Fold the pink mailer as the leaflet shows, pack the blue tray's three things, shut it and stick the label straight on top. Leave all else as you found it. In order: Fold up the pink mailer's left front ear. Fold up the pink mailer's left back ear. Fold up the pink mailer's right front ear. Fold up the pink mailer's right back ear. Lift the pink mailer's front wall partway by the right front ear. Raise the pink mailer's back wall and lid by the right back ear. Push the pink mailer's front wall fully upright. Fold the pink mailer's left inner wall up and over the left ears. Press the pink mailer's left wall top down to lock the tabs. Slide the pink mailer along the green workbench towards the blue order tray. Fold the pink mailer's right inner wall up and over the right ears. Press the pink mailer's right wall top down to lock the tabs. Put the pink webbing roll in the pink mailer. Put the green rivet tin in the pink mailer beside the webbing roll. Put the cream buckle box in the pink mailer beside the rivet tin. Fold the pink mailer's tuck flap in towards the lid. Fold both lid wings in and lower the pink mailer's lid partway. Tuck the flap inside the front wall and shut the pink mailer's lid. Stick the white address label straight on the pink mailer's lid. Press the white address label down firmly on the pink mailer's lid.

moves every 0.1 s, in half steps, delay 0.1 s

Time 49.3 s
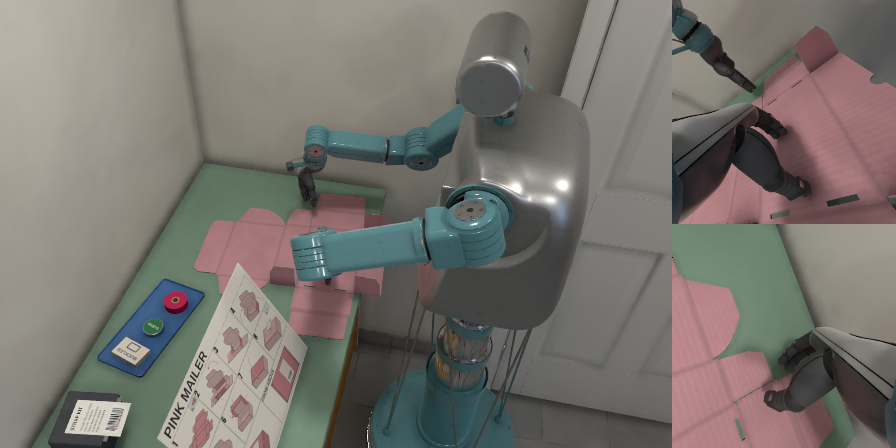C543 R486803601513593465468537587045t515517624i521577626m505576626e561749591 L499811542500600502513501401079t514501624i521409626m504404625e495717462

R496542489
R496526487
R496508487 Lt501496500i500499499m501501500
R497506484 Lt501494501i501500500
R498502486i500501500 Li500501500
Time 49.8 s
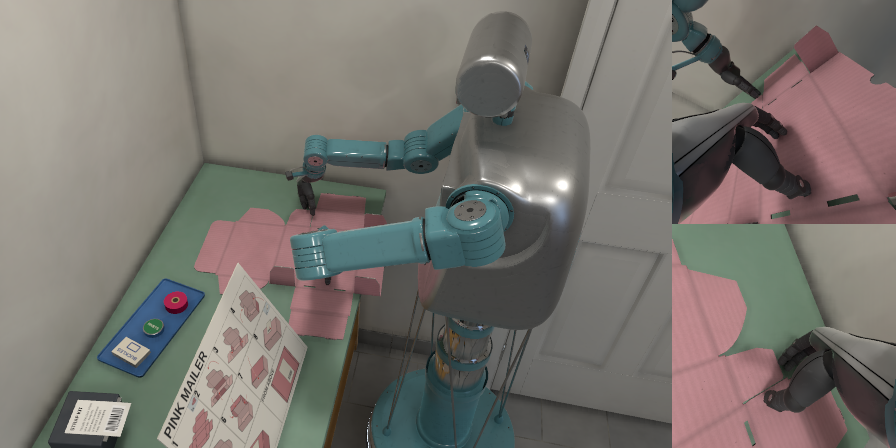C543 R485809598512593465468537587045t515517624i521576625m505576626e561750588 L499811542500600501513501401079t514501624i521409626m504404625e495717462

R498496488497500499500 Lt501495501i500500501
R497490490 Lt501496500i500499500
R498486492i501496500 Lt501497500i500498500m500500501
R495480491i501494500
R496478489i501493499e499496509
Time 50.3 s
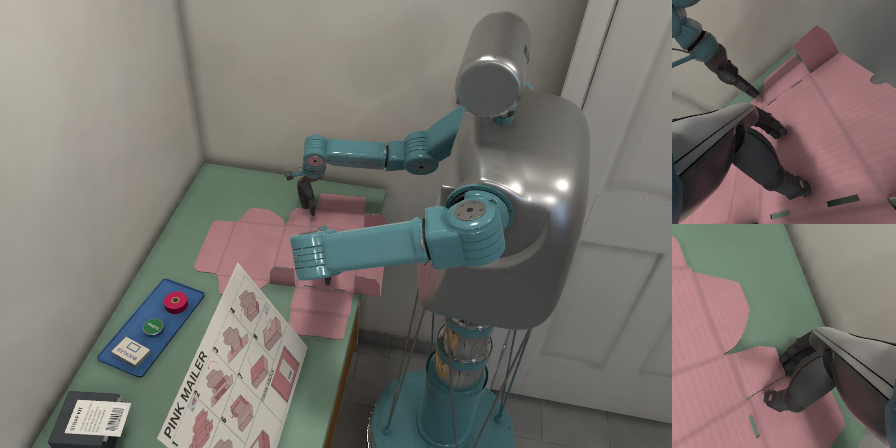C543 R486806597513593465469537587048t515517624i520582626m505576626e561750588 L499811542500600501513501401079t514501624i521409626m504404625e495717462

R495474485i501492499e498494513 Lt501498501
R494470481i501490499e497494511
R492468475i501489499e495496504 Li501497500
R493468471i502488499e494496502
R492472463i502489499e492492502 Lt501498500
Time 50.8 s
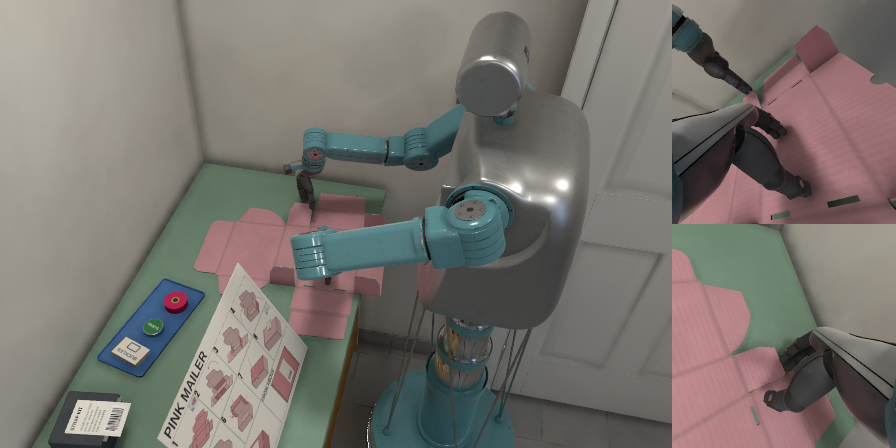C543 R485799594512593466469536588047t515517624i520581625m505576626e560749591 L499811542500600501513501401079t514501624i521410626m504405625e495717462

R492476456i502489499e489492499 Lt501497500i500498499
R492484450e487496494 Lt501496501i500499500
R493492446e487496492 Lt501496501i500498500
R492500444i499499501e485492494 Lt501497500
R491506442i499503501e482488497
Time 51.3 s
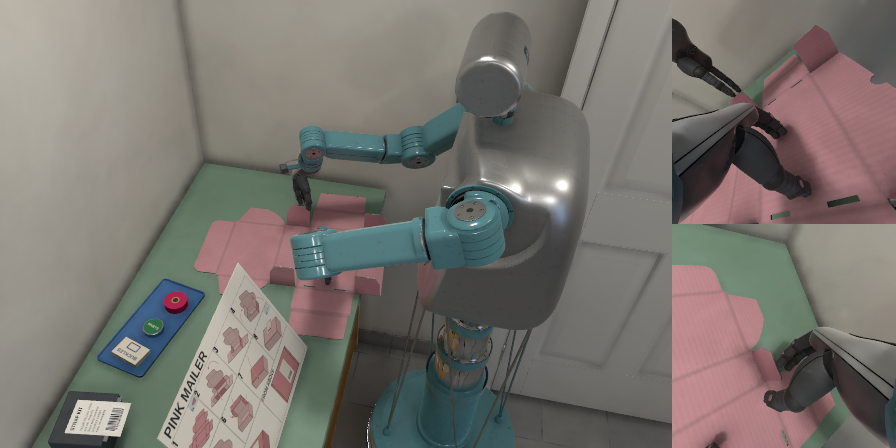C543 R483792584512593465468537587041t515517624i523569624m505576626e557747590 L499811542500600501513501401079t514501624i521409626m504405625e495717462

R491514446i499506501e482488497 Lt501497500
R490522451i499507500m499500499e486492488
R493530458i499508500e491500478 Lt501498501
R493538465i500509501e494506475 Li500498500
R496540474i500510502
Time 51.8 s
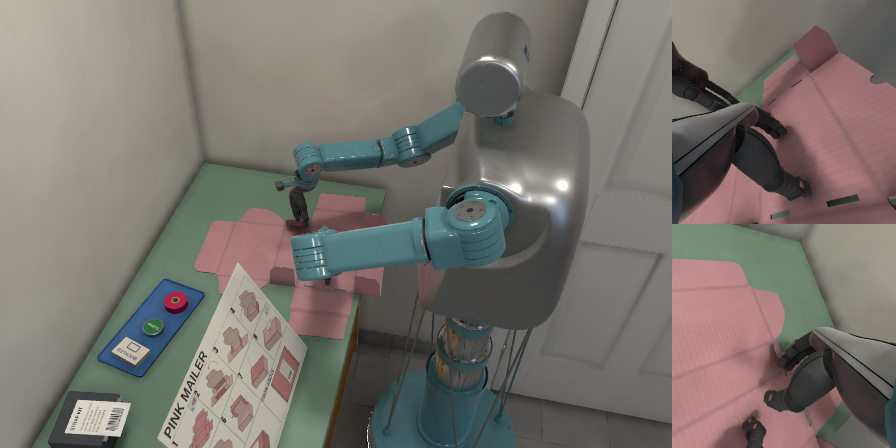C543 R481795569513593465468537587042t515517624i521571624m504578625e553745587 L499811542500600501513501401079t514501624i521409626m504404625e495717462

R497538484i500511501
R498536492i500510501 L501520491
R497530490 L501508491e504514486
R498522494i500501500 L500494494e501508483
R499516498 L501480496t501496500i500502500m500502500e496494487
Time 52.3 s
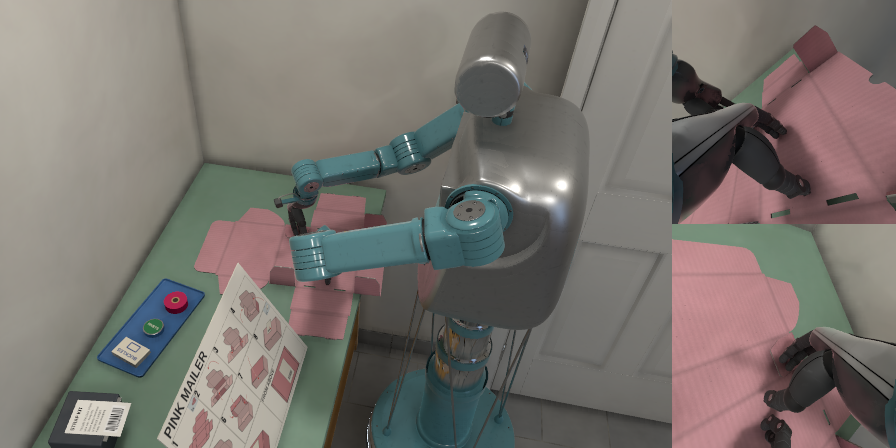C543 R481804564513593464468538587048t515517624i521582626m504577625e553746582 L499811541500600501512501401079t514499625i521407626m504403625e495718461

R499512498i500499500 L502476499t500501500i501499500m500502500e494484494
Ri501499500 Le497490499
Ri501499500 Lm500501500
Ri501499500
Ri501499501
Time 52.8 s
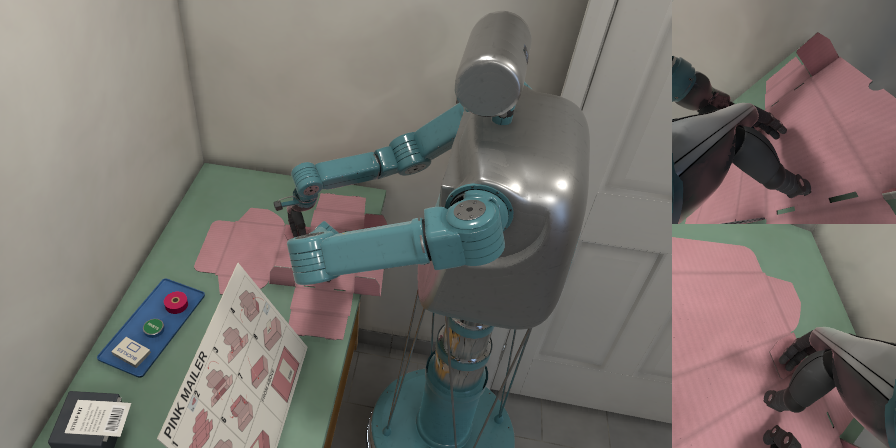C543 R480806565512593465468537587046t515517624i521579625m504577625e553746582 L499807541500600500513500401079t515500625i521406626m504405625e494716459

R503508495
Ri501499501
L500498500
hold
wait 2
R506474498499498498500t500505501i500494500m501495501 Lt500507500i500493500m500494500
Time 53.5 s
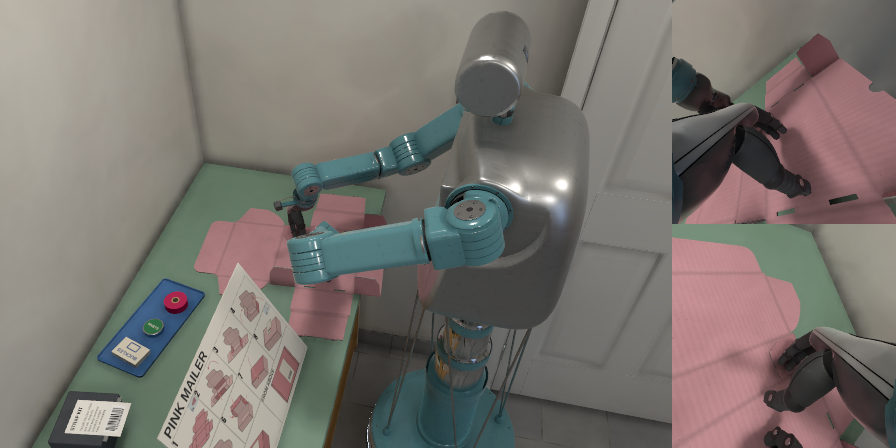C543 R480806565512593465468537587045t515517624i521576626m504577625e553746582 L499807541500600500513500401079t515500625i521406626m504406625e494716459

R511442501503492501500t500510501m501490501 Lt501512498i500491499m500488500
R519438506513480506500t500504500i500493499m500495500 Li500491498
R532458508522470510500t500505500i500495500m500495500 L500500500
R536470507525464513500t500503499i500496499m500498499
R536476507525466513500t501514497i499491498m500495498 Lt500501500
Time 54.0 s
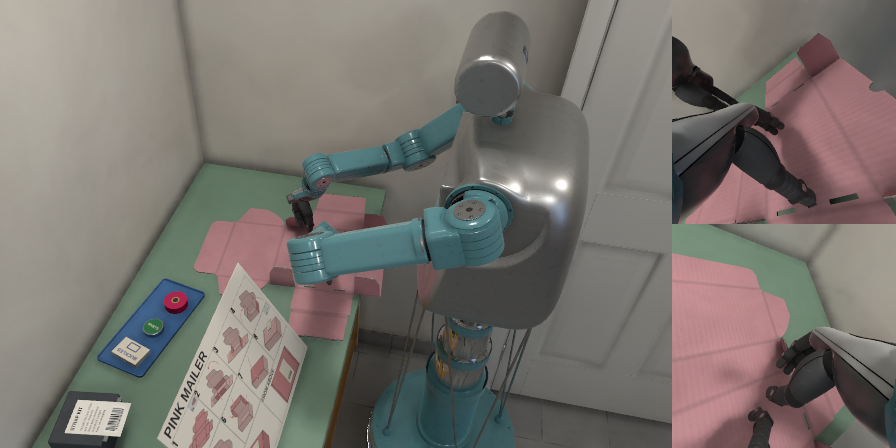C543 R486794566511597478452524584030t515524624i521568625m504569626e557747588 L499807541500600500513500401096t515512623i522395624m504394625e494716459

R525486505515478508500t502524492i499484495m500491497
R511496501t500499500i500501500m500500501
Rt499490503i501508502
hold
Ri500504501m500502500
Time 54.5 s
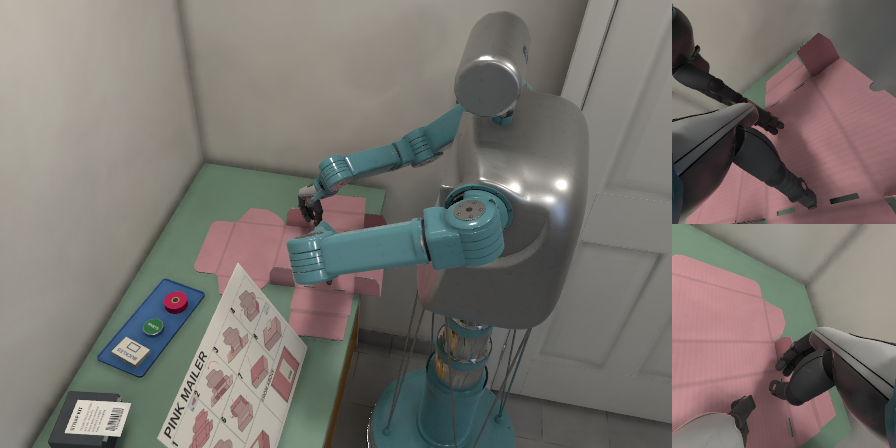C543 R490792567508599488440514579023t515528624i521567625m504566625e562748593 L499807540500600500513500401096t515513623i522395624m504394625e494716459

hold
hold
R502500499
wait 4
R498500501 B500502499
R497500503500498500500 L499500503500498500500 B500504497
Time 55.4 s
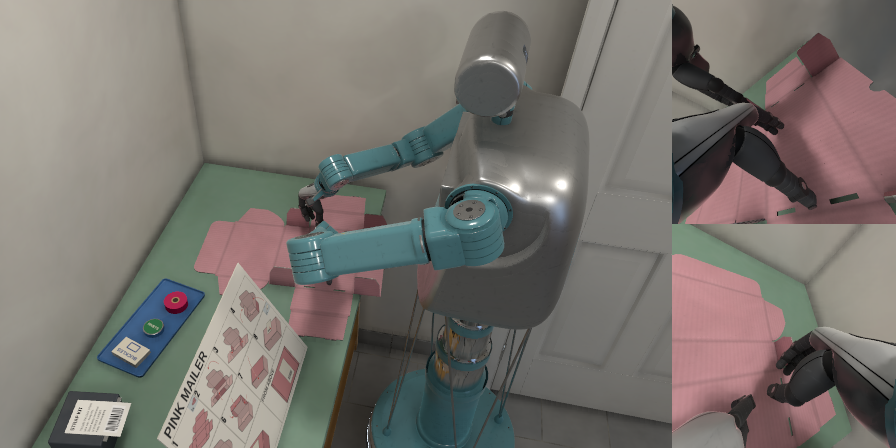C543 R490792567508599488440514579026t515526624i521567625m504567625e562749593 L499807541500600500513500401096t515512623i522395624m504394625e494716459

R497500503 L499500504 B499506495
R497500505500498500500 L500500506500496500500 B499507493
R496500506500496500500 L500500506500496500500 B499509492
R494500506500496500500 L499500509500496500500 B499510491
R494500506500496500500 L499502509500496500500 B498511489
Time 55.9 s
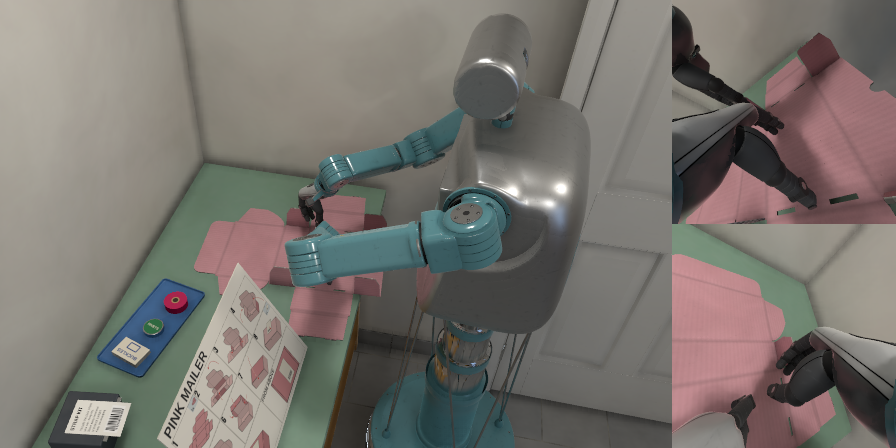C543 R490792567508599488440514579026t515526624i521567625m504567625e563748590 L499807540500600500513500401096t515512623i522395624m504394625e492717458

R495500508500494500500 L499502509500496500500 B498513488
R495500510500494500500 L500500511500494500500 B498514488
R493500509500494500500 L498500511500494500500 B499515487
R491500510500494500500 L496500512500494500500 B499515486
R492500512500494500500 L497500514500494500500 B498515486
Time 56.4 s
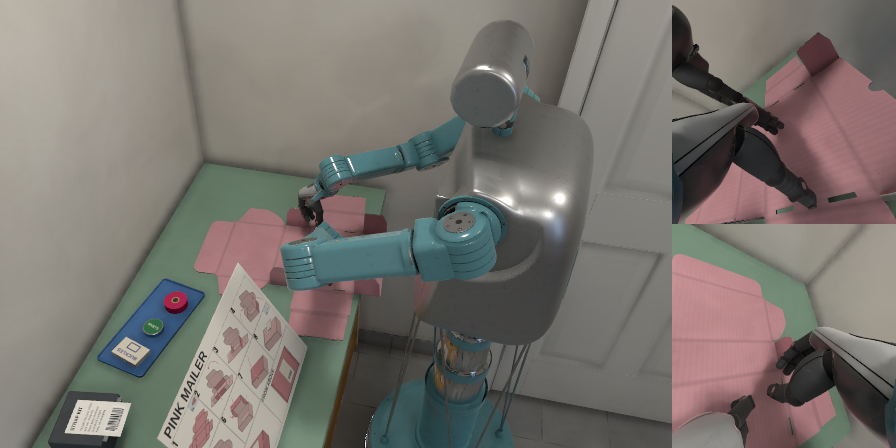C543 R490792567509599488440514579026t515526624i521567625m504567625e566747587 L499807540500600500514500401096t515512623i522395624m504394625e490718457

R494500511500494500500e496492512 L499500513500494500500 B498515486
R494500511500494500500 L498500512501494502500 B498516486
R491500510500494500500 L499500512500494500500 B498516486
R493500508500494500500 L499500512500494500500 B498515487
R495500509500496500500 L499500512 B499514487
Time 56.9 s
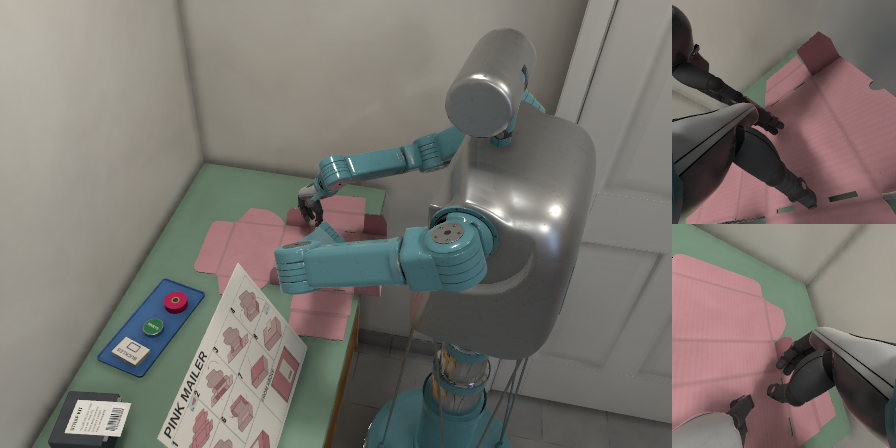C543 R489792567509599488440515579026t515526624i521567625m504567625e568745582 L499807540500600500514500401096t515512623i522395624m504394625e487720456

R494502510500496500500 L499500512500496500500 B499513488
R494500510500496500500 L496500511500494500500 B499512489
R495500507501496502500 L498500510 B498510490
R496500506501496502500 L499500507500496500500 B499509492
R498500505500496500500 L501500506 B499508493
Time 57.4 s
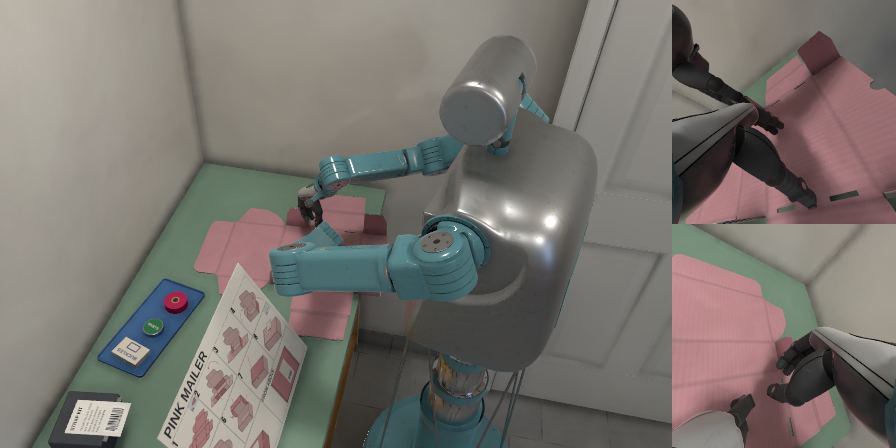C543 R490792567508599489440514579026t515526624i521567625m504567625e570744576 L499807540500600500513500401096t515512623i522395624m504394625e485721456

R496500505 L498500505500498500500 B499506495
R497500504 L499500503 B499504496
hold
hold
hold
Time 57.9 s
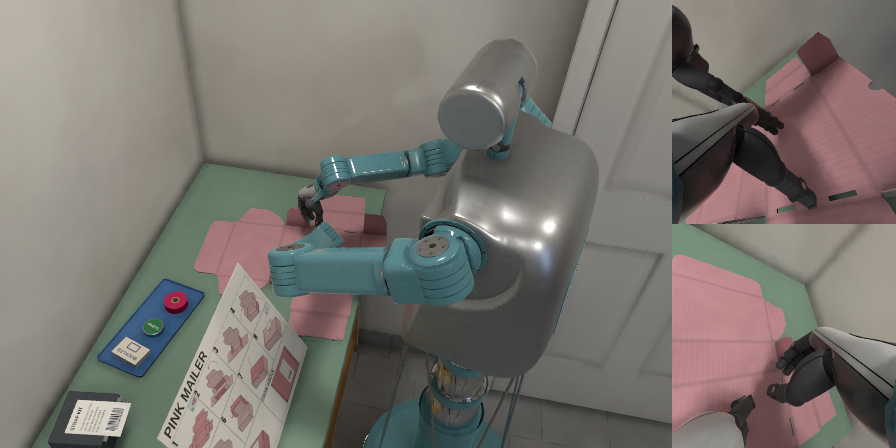C543 R490792567508599489440514579026t515526624i521567625m504567625e571744575 L499807540500600500513500401096t515512623i522395624m504394625e484722456

hold
L500500500
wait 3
R500498500 L500498500
Re497510504 Le492504498
Re497518506 Le489508497
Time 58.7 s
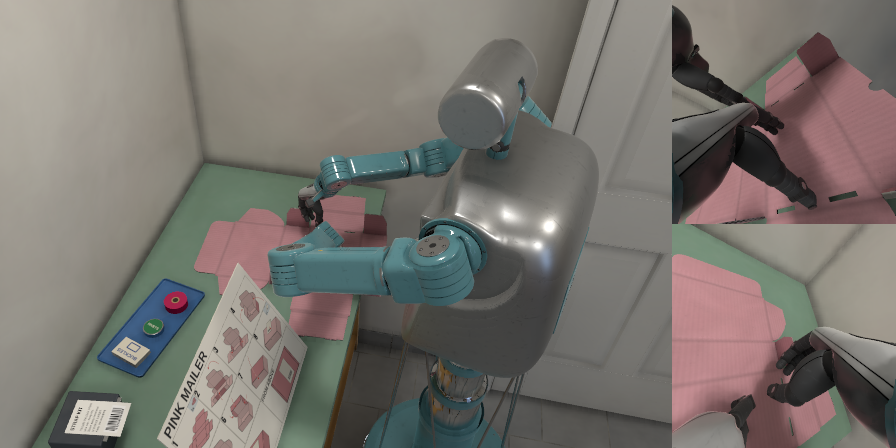C543 R490792567508599489440514579026t515526624i521567625m504567625e571744575 L499807540500600500513500401096t515512623i522395624m504394625e484721456

Re496522509 Le486512496
R498496501e494522510 L498496501e484512495
Re492528511 Le482514496
Re490530510 Le480514497
Re490532510 Le480516497
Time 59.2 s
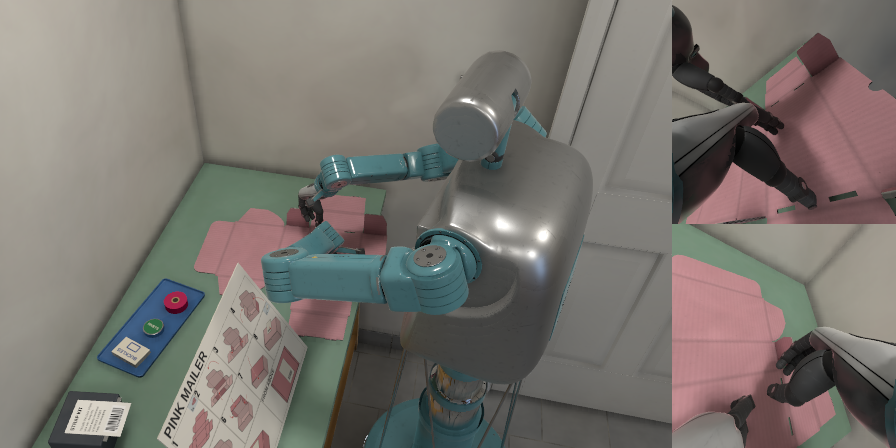C543 R490791567508599489440514579026t515526624i521567625m504567625e569750577 L499807540500600500513500401096t515512623i522395624m504394625e481725455

Re488532511 Le480518497
Re486532512 Le481518499
R500500500e485534510 Le481518499
Re485534510 Le481518499
Re484530509 Le482516501
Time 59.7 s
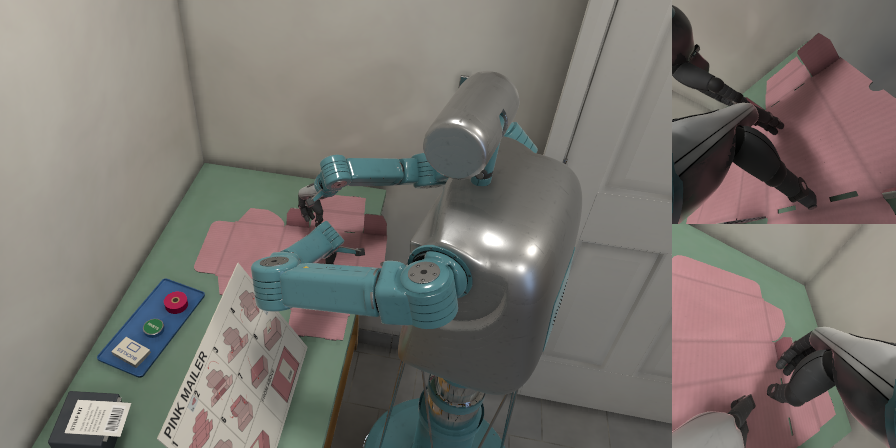C543 R490792567508599489440514579026t515526624i521567625m504567625e565761581 L499807540500600500513500401096t515512623i522395624m504394625e474731454

R500500500e486526508 L500500500e485514501
Re488522507 L500502500e489514501
R500502500e489518506 Le491512500
Re493514504
R500502500
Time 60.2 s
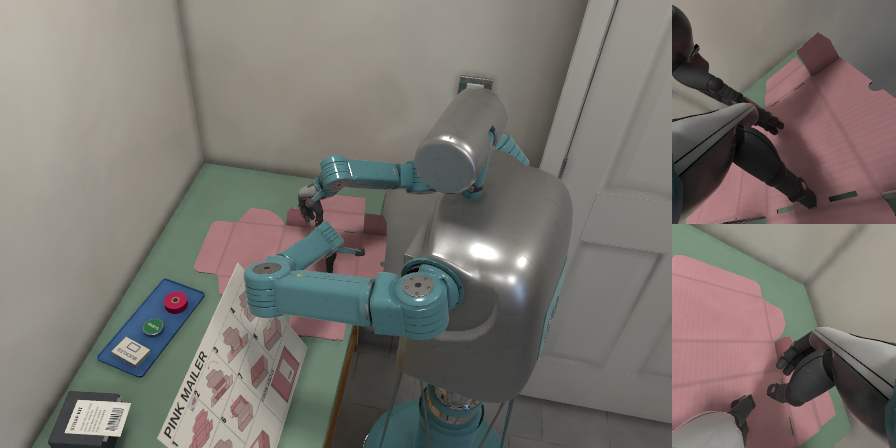C543 R490792567508599489440514579026t515526624i521567625m504567625e563766582 L499807540500600500513500401096t515512623i522395624m504394625e472734454

hold
hold
hold
hold
hold
hold
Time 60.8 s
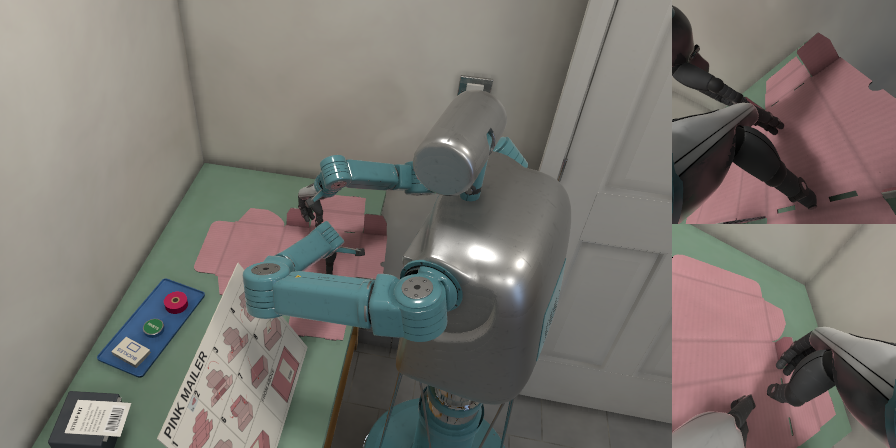C543 R490792567508599489440514579026t515526624i521567625m504567625e562767582 L499807540500600500513500401096t515512623i522395624m504394625e471734454

R502502499499498498500
R504502500498494496500
R507504501499488494500e504506500
R511506499497480490500
R516508496495474487500e508510498
R519508497494468485500e511512496
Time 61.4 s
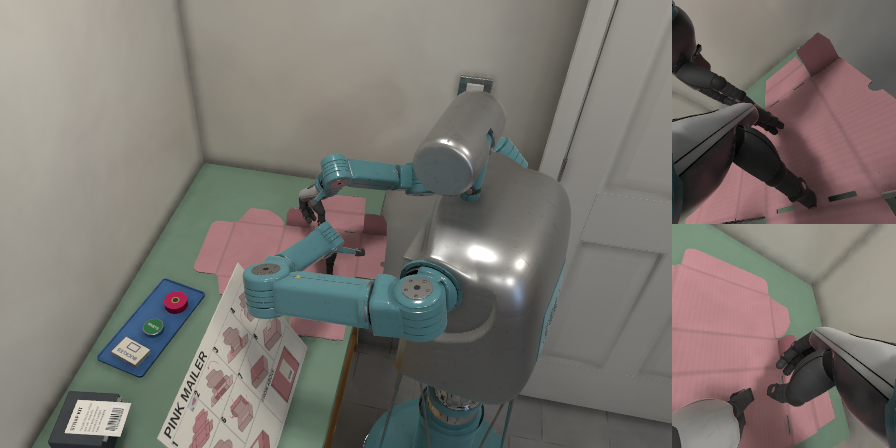C543 R492793567516598488433519571026t515526624i521567625m504567625e564768583 L499807540500600500513500401096t515512623i522395624m504394625e471734454

R521510497491460484500e513512495
R525510500491456484500e517512498
R528510501492450486500e517514498
R528508501491444487500e519514497
R529508502488440491500e520514496
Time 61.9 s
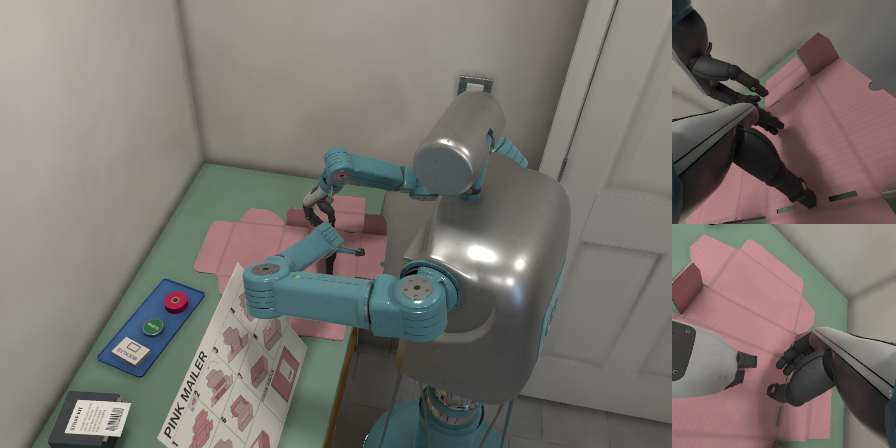C543 R498795566532594491416533542026t515526624i521567625m504567625e567771582 L499807540500600500513500401096t515512623i522395624m504394625e471734454

R531508506487438493500e522516495
R532506508487434498500e525516495
R528504510488432502500e525514495
R527504512489430508500e525514495
R527506512491430512500e527516495
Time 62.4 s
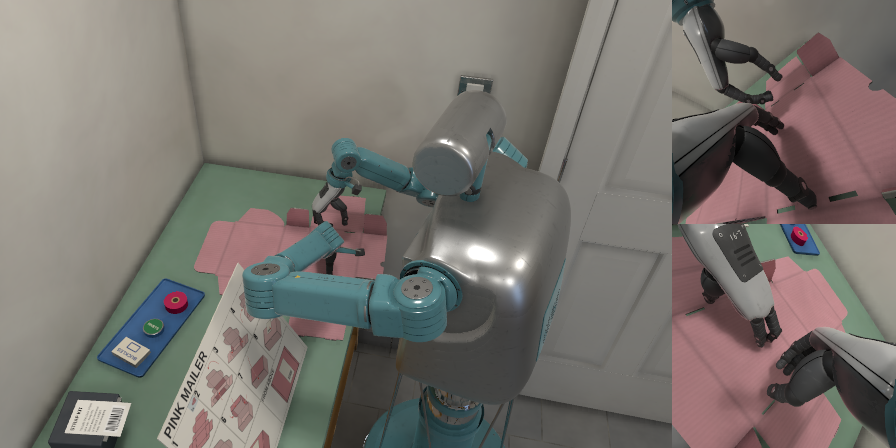C543 R506796568538593502409537485026t515526624i521567625m504567625e573774581 L499807540500600500513500401096t515512623i522395624m504394625e471734454

R525506516491432516500e527514495
R521504518491434521500e527512495
R519502517493438524500e527512495
R518500515495442528500e525512495
R516500516498446530500e524510494
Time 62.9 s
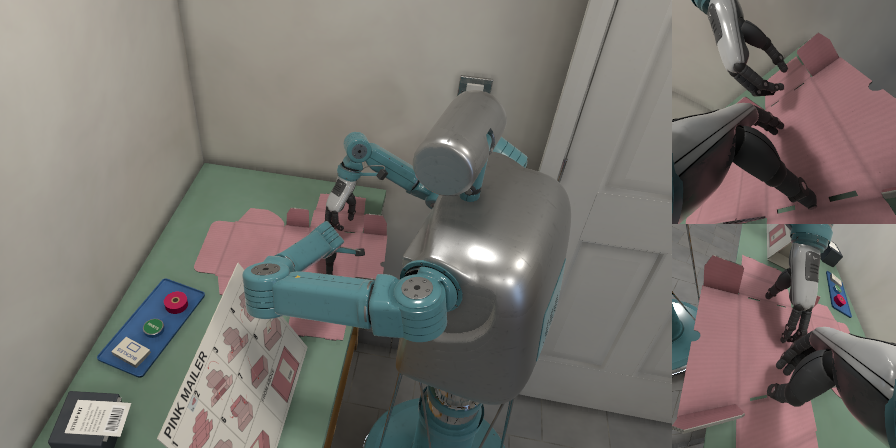C543 R512798573516598511431520431026t515526624i521567625m504567625e580778579 L499807540500600500513500401096t515512623i522395624m504394625e471734454

R512500518499450532500e524510494
R510498515499454532500e520508496
R509496513500460530500e519506497
R508496514502466529500e518504495
R507496512503470526500e516504496
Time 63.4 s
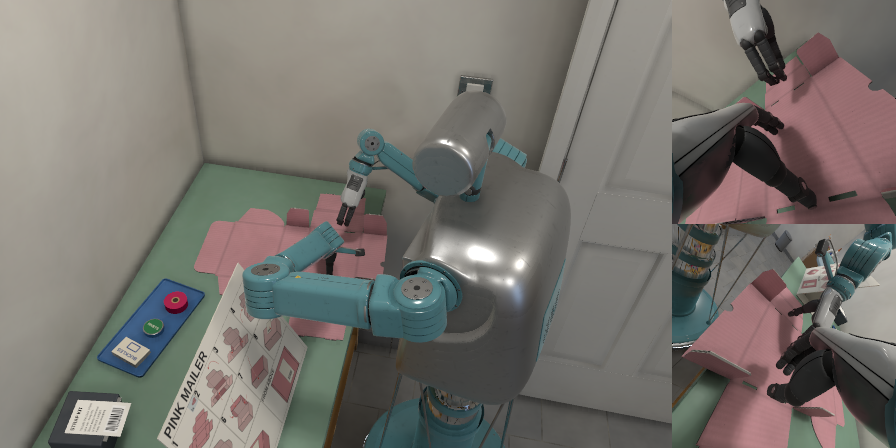C543 R514797577482598510465503406026t515526624i521567625m504567625e587781578 L499807540500600500513500401096t515512623i522395624m504394625e471734454

R505496509504476523500e512504498
R504496507503482519500e511504499
R503498505502486512500e508502498
R502498504502490508500 L500500500
hold
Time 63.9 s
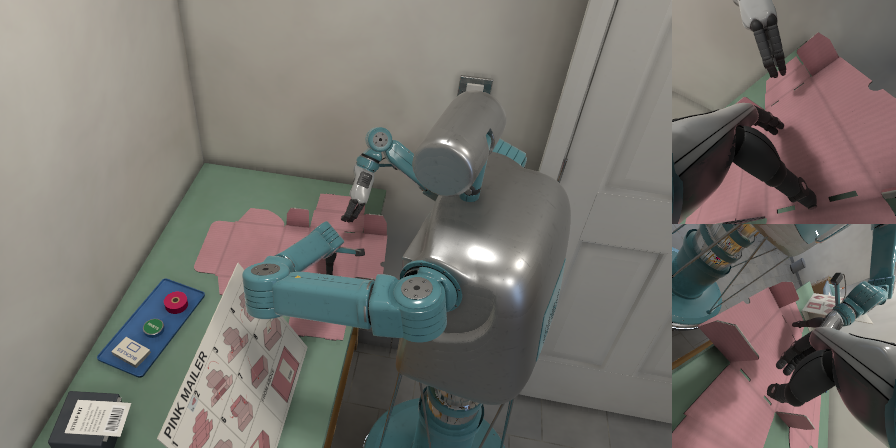C543 R514796579461592506486500401026t515526624i521567625m504567625e590782577 L499807540500600500513500401096t515512623i522395624m504394625e471734454

hold
hold
R529510495502500524500e571510488 L503502514500482500500
R559518491505500547500e629520461 L506504528500466500500
R572520490508500552500 L511504533500460500500
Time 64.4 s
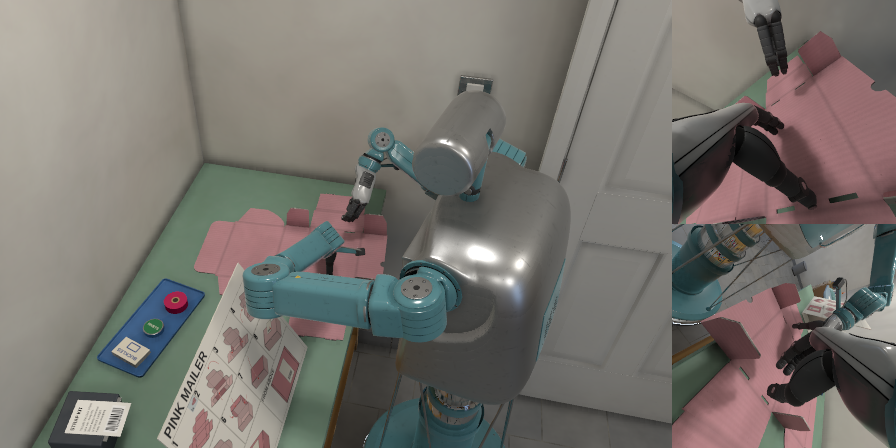C543 R518797579450586506487500401026t515526624i521567625m504567625e604784574 L499808542501600500522499402096t515512623i522395624m504394625e473737457

R563520490507500546500 L510504531501458502500
R548518492506500531500 L506506531501458502500
R537516496504500516500 L507506533500458500500
R520510498501500506500 L508506535500460500500e536516549
R506504499 L508506532501460502500e541526546
